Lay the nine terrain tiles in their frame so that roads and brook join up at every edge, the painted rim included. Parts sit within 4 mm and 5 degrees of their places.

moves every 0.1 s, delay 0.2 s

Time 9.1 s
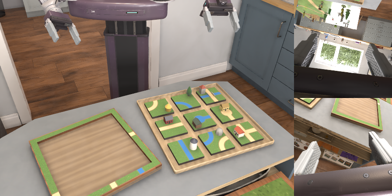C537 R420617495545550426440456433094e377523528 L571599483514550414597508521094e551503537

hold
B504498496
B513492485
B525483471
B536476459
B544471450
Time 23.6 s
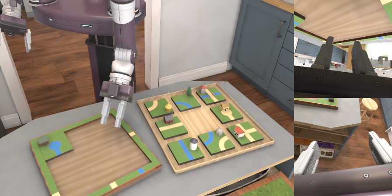C537 R372617480523550416423456453094e340523524 L478644403486572432598501480037e488533445

L554500506500480499500
L554499506500480499500
L554499506500480499500
L554500507500481499500
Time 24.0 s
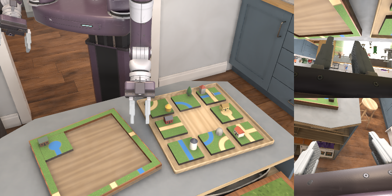C537 R372617480523550416423456453094e340523524 L501644405506571430600501509037e499534448

L554500507500481500500
L554500507500480500500
L553499508500480499500
L553499508500481499500
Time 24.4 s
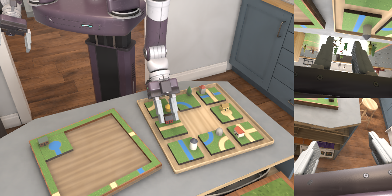C537 R373617480523550416423456453094e340523524 L525644408525571434593501536037e509534452

L553503508500481499500
L551506508500481499500
L546511508500482499500
L540515507500485499500
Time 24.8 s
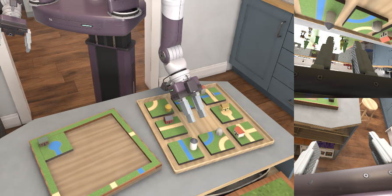C537 R373617480523550416423456453094e340523524 L548645411542571444579501561037e517537454

L530516506500489499500
L520514504500492499500
L511511503500495500500
L505506502500497500500
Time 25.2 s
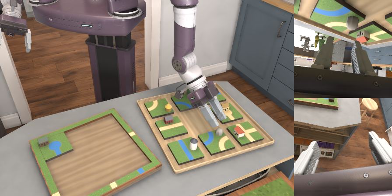C537 R373617480522550416423456453094e340523524 L564652414554570453565500576037e522545453

L502502501
hold
hold
hold
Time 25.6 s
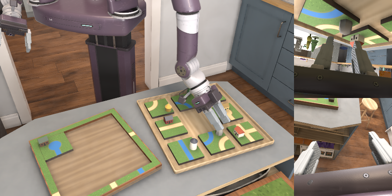C537 R373617480522550416423456453094e340523524 L566654414555570455563501577037e523547453

hold
hold
L499499501
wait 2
L499503500
L499508500
L500511500
L500512501
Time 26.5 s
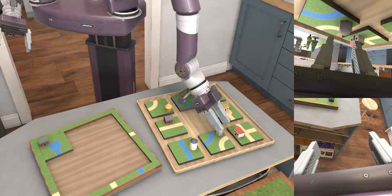C537 R373617480522550416423456453094e340523524 L565656414555570455563500577037e523548452

L499510501
L499506501
hold
hold
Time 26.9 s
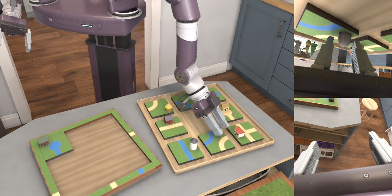C537 R373617480522550416423456453094e340523524 L566661414555570455563500577037e523553452

L500499501500500500463
hold
hold
hold
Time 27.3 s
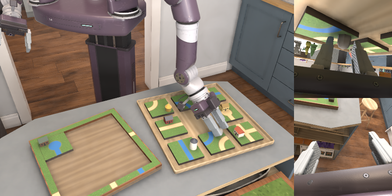C537 R373617480522550416423456453094e340523524 L566661414555570455563500577024e524553452

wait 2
L499495500
L499489500
L496479499500501500500
L492471496500503500500
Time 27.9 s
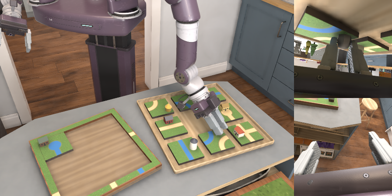C537 R373617480522550416423456453094e340523524 L566659414555570455563500577024e523551452

L481466489500507500500
L469465482500512500500
L459472477500515500500
L454482475500517500500
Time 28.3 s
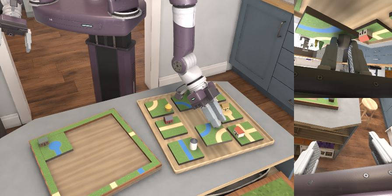C537 R373617480522550416423456453094e340523524 L555644408549570448573500568024e517538453

L452491473500518500500
L452497473499518501500
L451499473499518501500
L451499474500518500500
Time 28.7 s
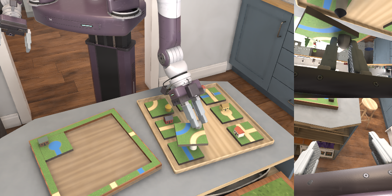C537 R373617480522550416423456453094e340523524 L537640397536570439587500550024e508533449

L451499475500518500500
L451499475499519501500
L451499475499519501500
L451499474500518501500
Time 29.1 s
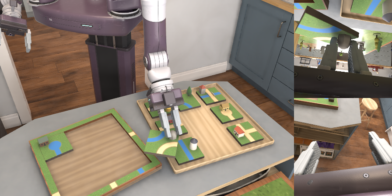C537 R372617480522550416423456453094e340523524 L516640386518570431597499525024e499534444

L450499475500518501500
L451499476500518501500
L451499476500518501500
L451499476499519501500
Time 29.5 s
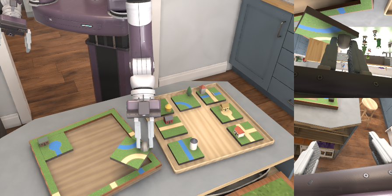C537 R372617480522550416423456453094e340523524 L492641372497571430600500496024e490535440

L452501477499518501500
L453503478500517500500
L458507480500516500500
L463511483500514501500
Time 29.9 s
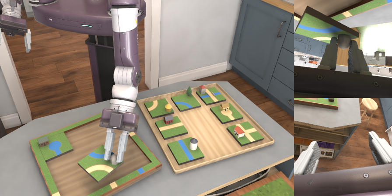C537 R372617480522550416423456453094e340523524 L474642363481571432596500473024e482540435

L472513488499511501500
L481513492499507501500
L490509496500504501500
L495505499500502500500
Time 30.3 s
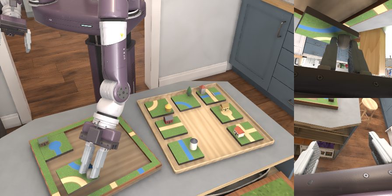C537 R372617480522550416423456453094e340523524 L461647356470570436591500458024e478548430

hold
hold
L500499501
hold
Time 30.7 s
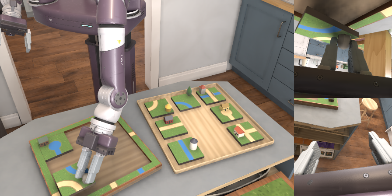C537 R372617480523550416423456453094e340523524 L460649356469571436590500456024e478550430

L500500501
L500503501
L501506502
L501508502
L501508501
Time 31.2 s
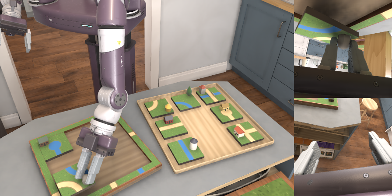C537 R372617480523550416423456453094e340523524 L460651356469571436590500456024e478551430

L500507501
L500506501
L500504501
L500503501
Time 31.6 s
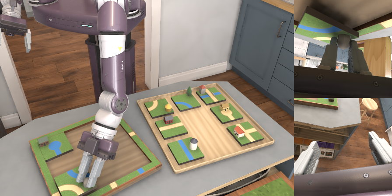C537 R372617480523550416423456453094e340523524 L460655356469571436590500456024e478555429

L500504501
L500504501
L500504499
L500503498
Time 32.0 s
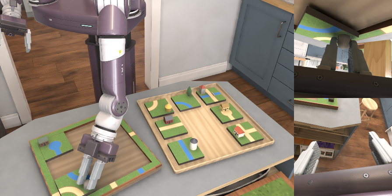C537 R372617480523550416423456453094e340523524 L459657356469571436590500456024e478557429

L500502499
L500500500
hold
hold
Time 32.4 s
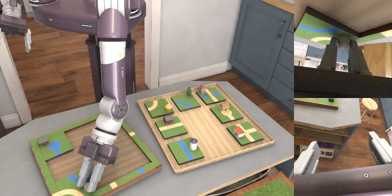C537 R373617480523550416423456453094e340523524 L460658355469571437590500456024e478558428

L500499500500500500510
L500499500500500500508
hold
hold
hold
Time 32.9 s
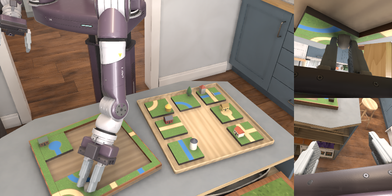C537 R372617480523550416423456453094e340523524 L460658355468571437590500456024e478558428

hold
hold
hold
hold
hold
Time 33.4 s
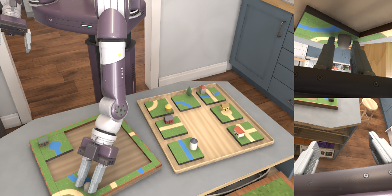C537 R372617480522550416423456453094e340523524 L459658355469571437590500456032e478558428

L501499502
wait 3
L500495501
L501490501
L503482503
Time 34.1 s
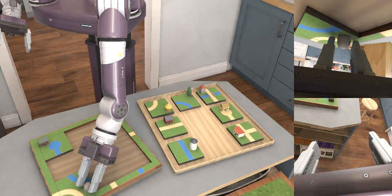C537 R372617480523550416423456453094e340523524 L460657355469571437590500456032e478558429

L507476507500499500500
L518475515500496499500
L529476522500494500509
L538484528501493500500
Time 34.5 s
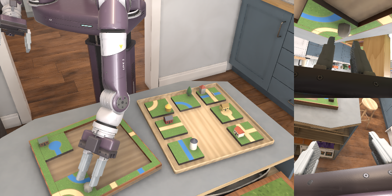C537 R372617480523550416423456453094e340523524 L462650357470571436590500457032e480548431

L543492532501492500500
L544496534501491500500
L544499534501491500500
L544500534500491500500
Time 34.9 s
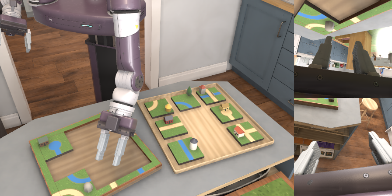C537 R373617480523550416423456453094e340523524 L479644370477571433595500468041e489538437

L544500534500490499500
L545500534501490499500
L545499534501491500500
L545499534501491500500
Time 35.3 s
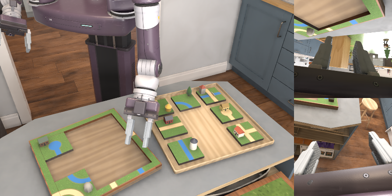C537 R372617480523550416423456453094e340523524 L498644385487572431598500481041e501536444

L545500534501491500500
L545500535500491500500
L544500535500490500500
L544500535501490499500
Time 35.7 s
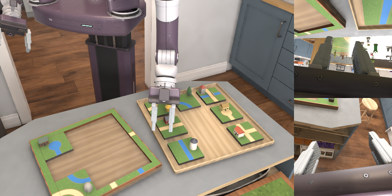C537 R373617480523550416423456453094e340523524 L520644402497572431600500496041e515534453

L545500535501491499500
L545500535501491500500
L545500534501490500500
L544499534501490499500
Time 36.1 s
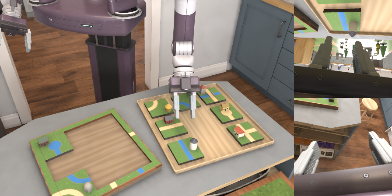C537 R373617480523550416423456453094e340523524 L540644417506573432600500509041e527534464

L545499535501490499500
L544502535501491500500
L542505533501491500500
L539510530501491500500
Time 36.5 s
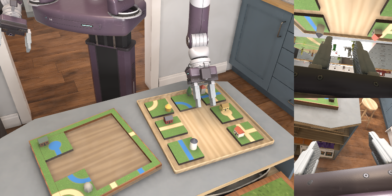C537 R373617480523550416423456453094e340523524 L556644431515573434598500522041e537534477

L534513526501493500500
L526514520500494499500
L517514514500495499500
L509510508
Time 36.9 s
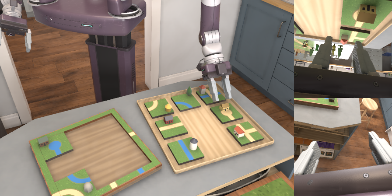C537 R373617480523550416423456453094e340523524 L573650444522574436594500533041e544540486

L505506504
hold
hold
hold
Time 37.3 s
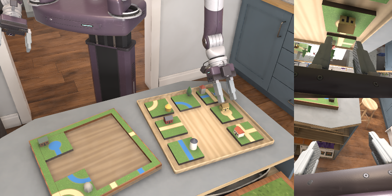C537 R373617480522550416423456453094e340523524 L576653446524574437594500535041e546544487

hold
hold
L498499499
hold
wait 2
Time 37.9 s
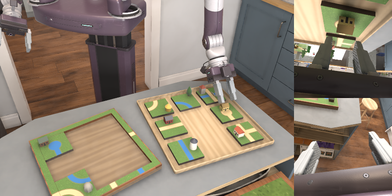C537 R373617480522550416423456453094e340523524 L576653446524574437594500535041e545543487

L499505501
L499510501
L499514500
L499515500
L499512500
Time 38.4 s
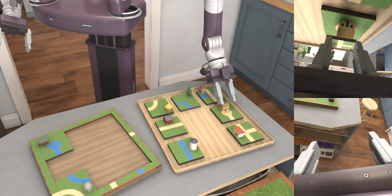C537 R373617480522550416423456453094e340523524 L576656446524574437594500535041e546547487

L499507501
hold
L499500500
hold
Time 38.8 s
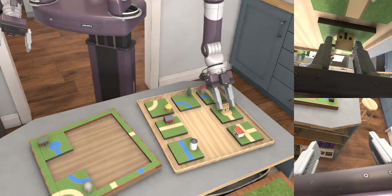C537 R373617480522550416423456453094e340523524 L576661446524574437594500535041e547551487

L499499500501500500460
hold
hold
hold
hold
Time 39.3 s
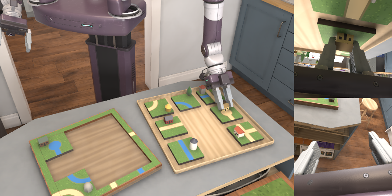C537 R373617480522550416423456453094e340523524 L576661446524574438594499535029e547551486

hold
L499495500
L497489500
L491480498499503500500
L482471496499506500500
L471466494500510500500
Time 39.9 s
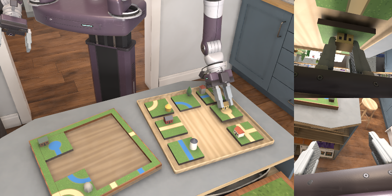C537 R373617480522550416423456453094e340523524 L574657446523574437594499534029e546546486

L462466491500514500500
L457472490500515500500
L456481490499516501500
L456490490499516501500
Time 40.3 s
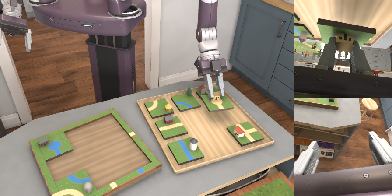C537 R373617480522550416423456453094e340523524 L557642442510575434599499514029e539532484

L456496490500516501500
L455499490500516500500
L455500491499516500500
L455499491499516500500
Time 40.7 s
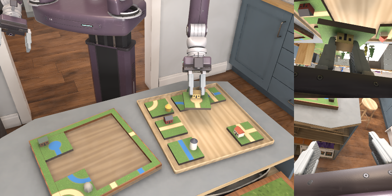C537 R373617480522550416423456453094e340523524 L540641437496575433600499493029e535529480

L456499492500516501500
L456499492500516501500
L455499492500516500500
L456499492500516500500
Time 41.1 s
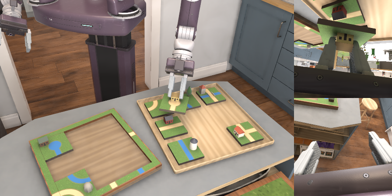C537 R373617480522550416423456453094e340523524 L518641433478575437594499467029e529529472

L456499492499516500500
L456500493499515501500
L457500493500515501500
L457499493500516500500
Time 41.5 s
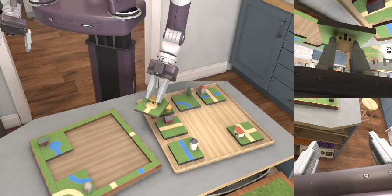C537 R373617480522550416423456453094e340523524 L501641429466574442586499448029e521529463

L457499493500516500500
L457501493500515501500
L459503493499515501500
L463507494499514500500
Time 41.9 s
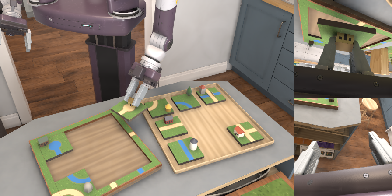C537 R372617480522550416423456453094e340523524 L480642425452575454569500428029e509529454

L468511495500512500500
L476513496500509500500
L484513497499506500500
L491510499499503501500
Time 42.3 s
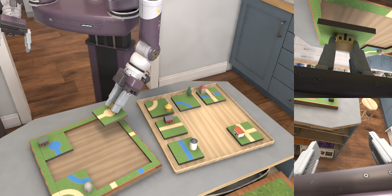C537 R372617480522550416423456453094e340523524 L467647423446575462557499418029e500534446

L496506501
hold
hold
hold
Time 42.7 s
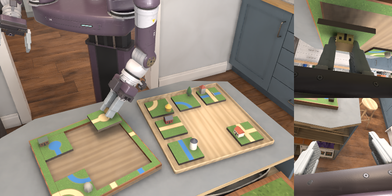C537 R373617480522550416423456453094e340523524 L466649423444574462555499417029e498538444

hold
hold
hold
L501499501
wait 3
L500503501
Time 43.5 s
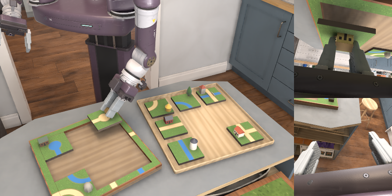C537 R372617480523550416423456453094e340523524 L466649423444574462555499417029e498537444

L500507501
L500509500
L501509500
L501508501
L500506501
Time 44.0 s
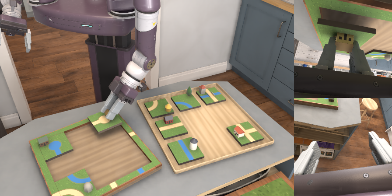C537 R372617480523550416423456453094e340523524 L466653423444574463555500417029e499542443

L500505501
L500504501
L500504501
L501504501
